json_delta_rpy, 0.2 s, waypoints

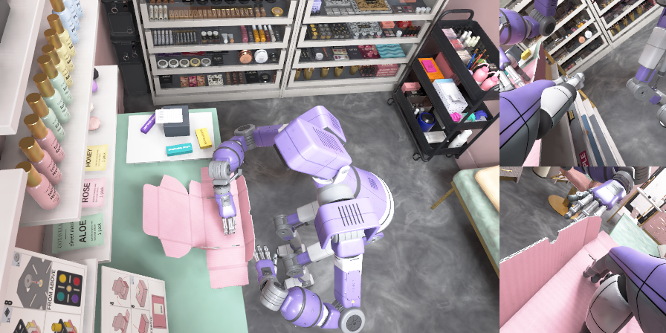R 431 -9 835, 6 3 -100, -15 99 3, 96, tips 16 -12 122, 21 106 124, 4 107 125, -13 107 122. L 325 228 810, 1 -7 -100, 4 100 -7, 28, tips 55 -104 74, 27 -143 97, 4 -151 105, -21 -145 97. Base. Camera 566 588 2180, -17 -51 -84, -98 18 8

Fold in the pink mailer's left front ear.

{"right": {"position": {"x": -2.4, "y": 0.1, "z": -9.0}, "rotation": {"roll": -0.5, "pitch": 0.6, "yaw": 0.3}, "thumb": {"thumb_x": 2.5, "thumb_y": 3.8, "thumb_z": 0.7}, "index": {"index_x": 0.2, "index_y": 0.9, "index_z": -0.6}, "middle": {"middle_x": 1.6, "middle_y": -1.1, "middle_z": 1.0}, "ring": {"ring_x": 0.0, "ring_y": -0.1, "ring_z": 0.0}}, "left": {"position": {"x": 0.6, "y": 0.3, "z": -0.7}, "rotation": {"roll": 0.1, "pitch": 0.3, "yaw": 0.0}, "grip": 0.30, "thumb": {"thumb_x": 0.3, "thumb_y": 0.1, "thumb_z": 0.0}, "index": {"index_x": 0.2, "index_y": 0.1, "index_z": 0.7}, "middle": {"middle_x": 0.0, "middle_y": -2.8, "middle_z": -3.8}, "ring": {"ring_x": 1.5, "ring_y": 1.4, "ring_z": 1.4}}, "base": {"forward": -0.1, "left": -0.2, "turn_left": 0.0}}
